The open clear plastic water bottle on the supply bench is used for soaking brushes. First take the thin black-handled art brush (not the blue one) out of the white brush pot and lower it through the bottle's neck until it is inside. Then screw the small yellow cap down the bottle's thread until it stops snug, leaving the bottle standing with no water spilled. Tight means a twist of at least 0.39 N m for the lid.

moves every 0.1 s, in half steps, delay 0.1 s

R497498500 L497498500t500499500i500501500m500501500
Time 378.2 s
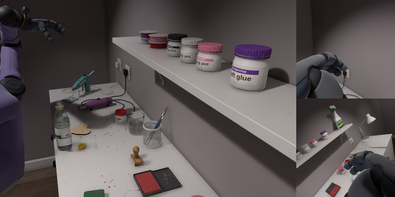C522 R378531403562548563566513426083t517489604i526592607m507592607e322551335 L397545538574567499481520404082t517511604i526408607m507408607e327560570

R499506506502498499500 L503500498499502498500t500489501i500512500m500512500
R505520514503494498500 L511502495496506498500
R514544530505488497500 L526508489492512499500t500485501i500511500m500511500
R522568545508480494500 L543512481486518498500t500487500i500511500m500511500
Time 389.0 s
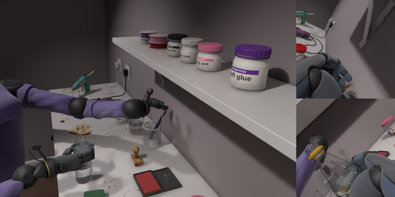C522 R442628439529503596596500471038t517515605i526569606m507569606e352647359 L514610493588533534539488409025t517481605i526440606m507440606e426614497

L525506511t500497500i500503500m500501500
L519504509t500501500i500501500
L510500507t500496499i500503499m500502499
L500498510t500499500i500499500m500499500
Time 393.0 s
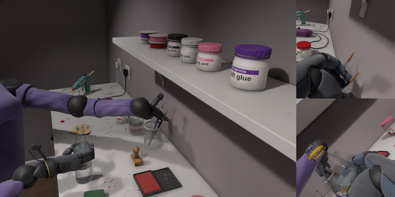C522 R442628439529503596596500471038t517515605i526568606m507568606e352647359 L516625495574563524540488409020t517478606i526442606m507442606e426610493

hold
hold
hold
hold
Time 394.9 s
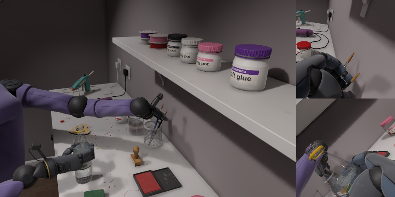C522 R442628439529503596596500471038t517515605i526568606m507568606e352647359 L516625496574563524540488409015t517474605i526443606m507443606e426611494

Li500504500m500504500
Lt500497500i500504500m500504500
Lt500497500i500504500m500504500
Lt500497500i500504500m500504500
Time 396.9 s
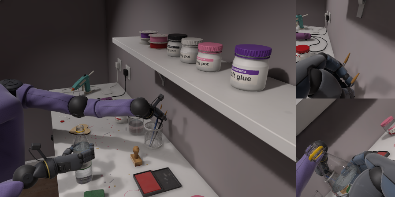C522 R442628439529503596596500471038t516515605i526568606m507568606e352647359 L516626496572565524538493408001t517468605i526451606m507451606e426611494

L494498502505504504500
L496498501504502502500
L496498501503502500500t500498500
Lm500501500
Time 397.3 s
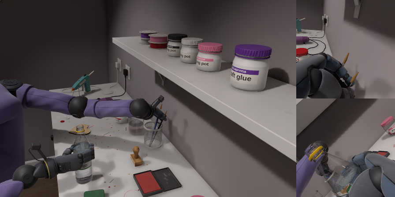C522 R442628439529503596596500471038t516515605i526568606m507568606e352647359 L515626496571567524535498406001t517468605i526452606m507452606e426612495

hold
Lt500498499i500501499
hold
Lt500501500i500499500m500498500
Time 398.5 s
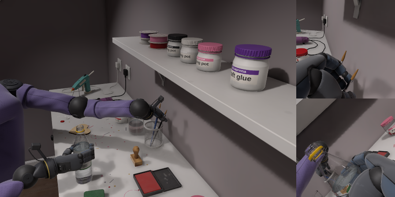C522 R442628439529503596596500471038t517515605i526568606m507568606e352647359 L515626496571566524534498406015t516475605i526444607m507444607e426612495

L493496500496488488500
L492494499496484483500
L491494501496482483500
L491494501496486488500
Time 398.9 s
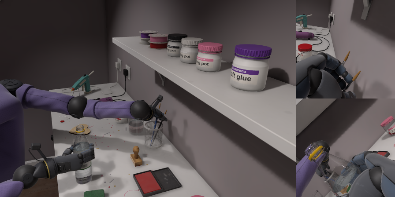C522 R442628439529503596596500471038t517515605i526568606m507568606e352647359 L515625496574560530543492410015t516475605i526444607m507444607e426611493

L491496501497492492500
hold
hold
hold
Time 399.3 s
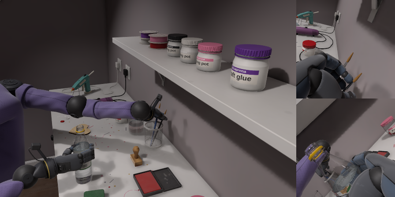C522 R442628439529503596596500471038t517515605i526568606m507568606e352647359 L515625496575557533547488413015t516475605i526444607m507444607e426610491

L494498499
L496498498
L498496494
L499496491
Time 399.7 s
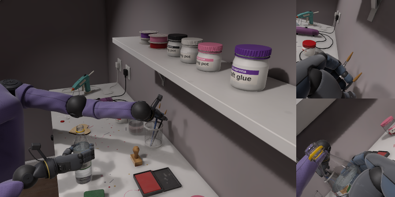C522 R442628439529503596596500471038t517515605i526568606m507568606e352647359 L515625496575557533547488413015t516475605i526444607m507444607e425609490

L496496488
L493496490e488462459
L489496495e493478476
Le497494492
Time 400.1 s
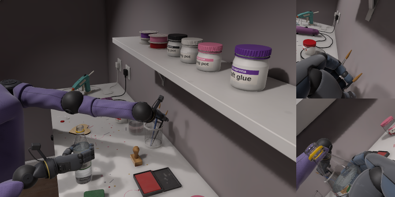C522 R442628439529503596596500471038t517515605i526568606m507568606e352647359 L516625494575557533547488413015t516475605i526444607m507444607e424601482

hold
hold
hold
hold
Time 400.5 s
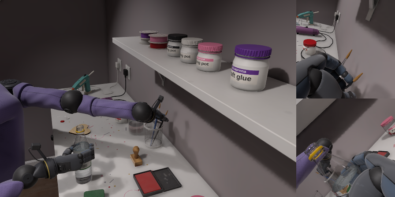C522 R442628439529503596596500471038t517515605i526568606m507568606e352647359 L516625493575557533547488413015t516475605i526444607m507444607e423600481

L498498504500504497500e508536529
L497496507501508494500e516570560
L489498513501510494500i500501500m500501500
L486492512500510493500t501496499i500504499m500502499
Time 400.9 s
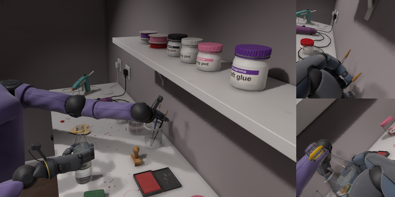C522 R442628439529503596596500471038t517515605i526568606m507568606e352648359 L516625494577556530544488411015t516475605i526444607m507444607e425608488

L490492507500510493500t501500500i500501500m500501500
L495494503t500496499i500503499m500501499
Lt500496499
hold
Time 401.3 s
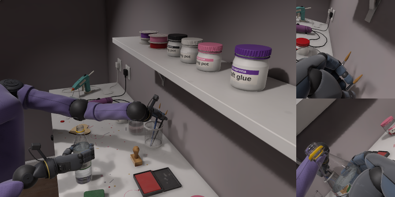C522 R442628439529503596596500471038t517515605i526568606m507568606e352648359 L515625496581553526539486409011t517473605i526446606m507446606e426617498

Lt500499501i500504501m500504501
Li500503501m500503501
Lt500499501i500504500m500504500
Lt500497501i500505500m500505500
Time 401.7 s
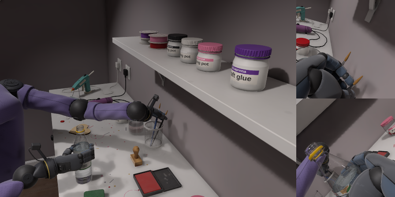C522 R442628439529503596596500471038t517515605i526568606m507568606e352648359 L515625496581553526539486409006t517471605i526449607m507449607e426617498

Lt500496500i500505500m500505500
Lt500501500i500505500m500499500
Lt500496499i500501499m500500499
Lt500493498i500503498m500501499
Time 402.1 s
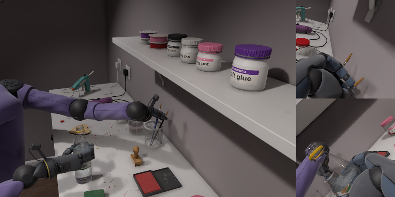C522 R442628439529503596596500471038t517515605i526568606m507568606e352648359 L515625496581553526539486409003t517471606i526452607m507452607e426617498

hold
Lm500502499
Li500504498
hold
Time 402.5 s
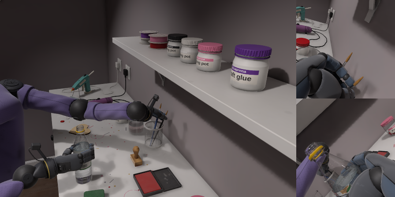C522 R442628439529503596596500471038t517515605i526568606m507568606e352648359 L515625496581553526539486409002t517469606i526452607m507452607e426617498

hold
hold
hold
L497496500
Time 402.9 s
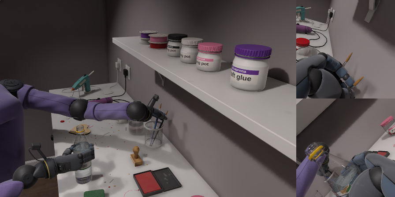C522 R442628439529503596596500471038t517515605i526568606m507568606e352648359 L515625496581553526539486409001t517469606i526452606m507452606e426617498

hold
hold
hold
L496492498500502497500
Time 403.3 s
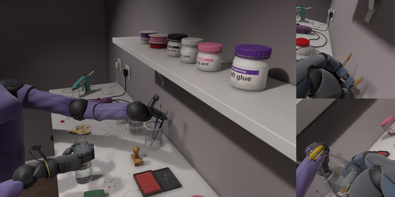C522 R442628439529503596596500471038t517515605i526568606m507568606e352648359 L516625496581553526539486409001t517469606i526452606m507452606e426616497

L495484496502502496500
L493474497505502494500
L492464496507502490500
L490458493510504486500
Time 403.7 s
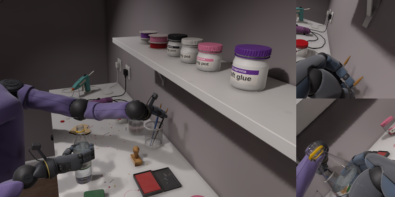C522 R442628439529503596596500471038t517515605i526568606m507568606e352648359 L515621495583549526537487408001t517469606i526452606m507452606e426617498

L489450488513504484500
L486446488513506481500
L484440487514506478500
L481438491515506477500e499508506
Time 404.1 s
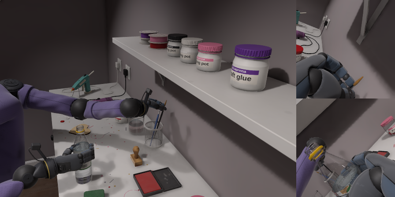C522 R442628439529503596596500471038t517515605i526568606m507568606e352648359 L513610492590536527532491406001t517469606i526452606m507452606e426617501

L480434492515506477500e496514501
L478434496514506478500e494520499
L472436502513506476500e495524506
L464452511513508476500e491540521
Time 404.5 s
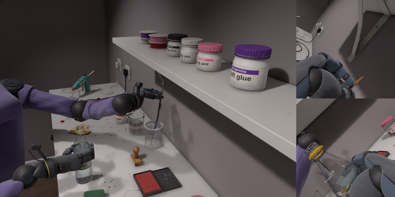C522 R442628439529503596596500471038t517515605i526568606m507568606e352647359 L509596491595518526527496404001t517469606i526452606m507452606e425620503

L456468524513508476500e484554533
L459486536511506477500e480556541
L465496544509506481500e479544549
L479504547505506487500e483530552
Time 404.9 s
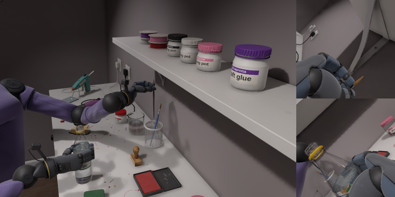C522 R442628439529503596596500471038t517515605i526568606m507568606e352648359 L501591497598500521521500402001t517469606i526452606m507452606e422631510

L492506545505504489500
L500506532503502493500
L501502522502500496500
hold
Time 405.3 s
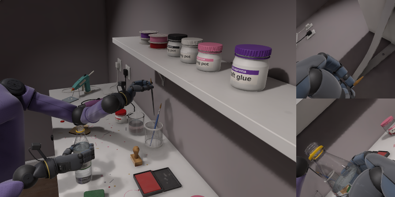C522 R442628439529503596596500471038t517515605i526568606m507568606e352647359 L500592505598493518518502402001t517469606i526452606m507452606e419636520

hold
hold
Lt501494498i500503499
hold
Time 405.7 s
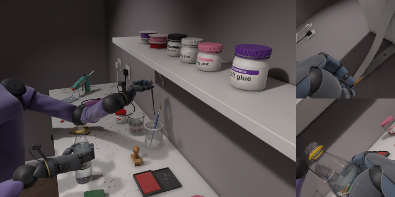C522 R442628439529503596596500471038t517515605i526568606m507568606e352647359 L500593506598492519519502402001t517469606i526452606m507452606e418636521

hold
L499498498
hold
hold
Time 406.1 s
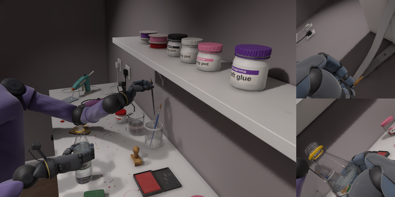C522 R442628439529503596596500471038t517515605i526568606m507568606e352647359 L501593506598492519519502402001t517469606i526452606m507452606e418636521

hold
L504496499500502500500
L513496498500504500500
L518498497500506500500
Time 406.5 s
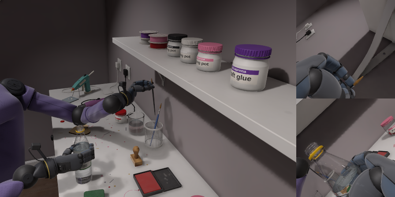C522 R442628439529503596596500471038t517515605i526568606m507568606e352647359 L502593506598492518518502402001t517469606i526452606m507452606e419636521

L518498494500506500500
L519496492500506500500
L517496490500506500500
L516496488500506500500
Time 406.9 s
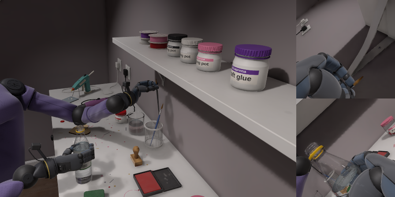C522 R442628439529503596596500471038t517515605i526568606m507568606e352647359 L506593504599492513514502401001t517469606i526452606m507452606e419635519

L515496487
L515496487502504499500
L514496488502506499500
L509498491
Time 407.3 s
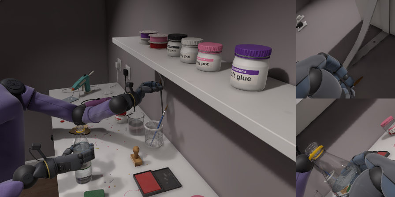C522 R442628439529503596596500471038t517515605i526568606m507568606e352647359 L510593502599492510510503401001t517469606i526452606m507452606e420633517

L504498492500502500500
hold
hold
hold
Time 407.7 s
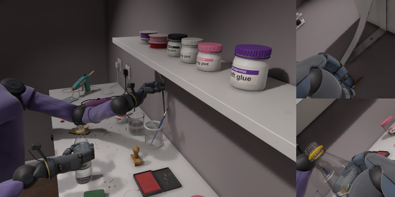C522 R442628439529503596596500471038t517515605i526568606m507568606e352647359 L512593500599492508509503400001t517469606i526452606m507452606e421633516

L493490500500502503500
L489482498e503490505
L479470495499506506500
L470460492497512507500
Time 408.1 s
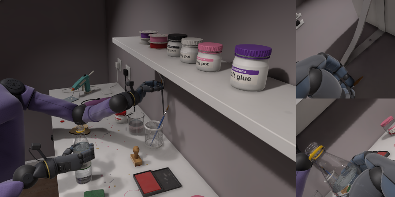C522 R442628439529503596596500471038t517515605i526568606m507568606e352647359 L511591500600494507507503400001t517469606i526452606m507452606e421632516

L457450481499524508500
L447444467499534508500
L439442455497542507500
L433446444497544507500e499492513
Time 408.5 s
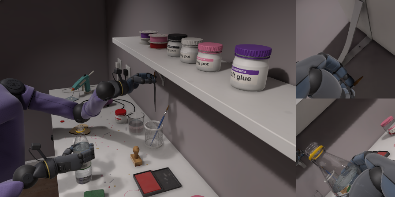C522 R442628439529503596596500471038t517515605i526568606m507568606e352647359 L501581495599500487487501401001t517469606i526452606m507452606e421632520

L428454433501544504500e500494507
L423462427501546502500e500498497
L423468422500546500500e502502489
L423468422498546501500e504498482
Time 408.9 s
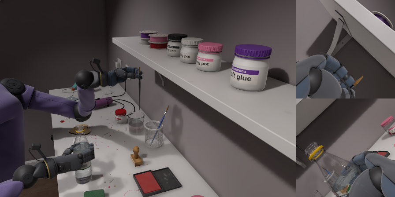C522 R442628439529503596596500471038t517515605i526568606m507568606e352647359 L486573479589503455455500411001t517469606i526452606m507452606e420631522

L425470426500546500500e504498482
L428472433499548498500e504498488
L433474444500552500500e502500496
L438476451500554500500e498500501
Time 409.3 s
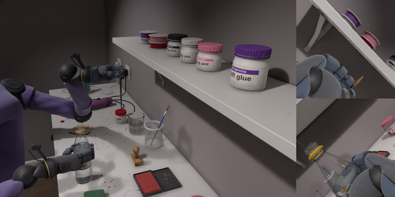C522 R442628439529503596596500471037t517515605i526568606m507568606e352647359 L470567463568503427427500432001t517469606i526452606m507452606e421630519

L439478455498556501500e498502504
L440480457498556501500
L443482457500554500500
L444482456499552498500
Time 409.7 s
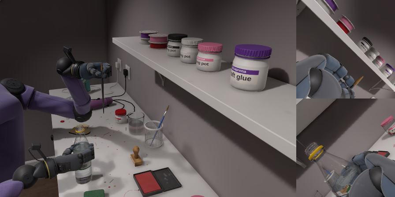C522 R442628439529503596596500471037t517515605i526568606m507568606e352647359 L459564454538503408408499462001t517469606i526452606m507452606e421630519

L447488457497548500500
L453496458498544501500
L459502460500538500500
L465506464500532500500
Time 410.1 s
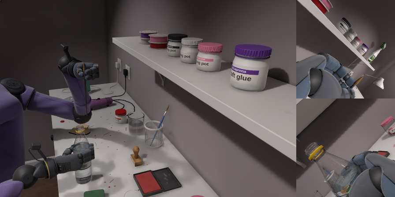C522 R442628439529503596596500471037t517515605i526568606m507568606e352647359 L447562445504502400400499496001t517469606i526452606m507452606e421631517

L473506473500524500500m500503499
L480502482500516500500
L489498491
L495498496500502500500
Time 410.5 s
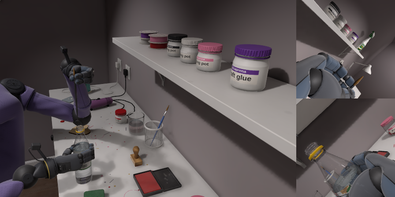C522 R442628439529503596596500471037t517515605i526568606m507568606e352647359 L441563438484502401401500516001t517469606i526452607m507452607e421633514

hold
hold
Le500496510
Le503484535
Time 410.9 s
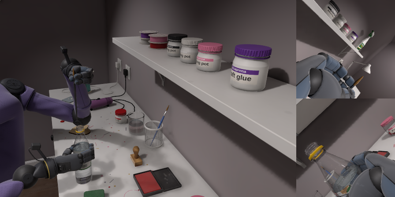C522 R442628439529503596596500471037t517515605i526568606m507568606e352647359 L441563438484502401401499516001t517469606i526452607m507452607e421633514

Le505470558
Le503462567
Le499460564
Le496456560
